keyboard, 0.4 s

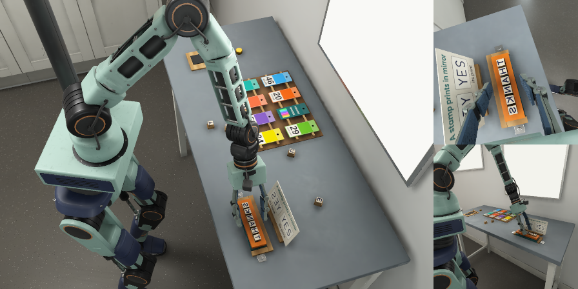R 95 1140 554, 12 90 -42, -96 0 -27, 64. Base. Camera 1199, 0 82 58, 100 0 0

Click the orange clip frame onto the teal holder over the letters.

> a16 r61 w5
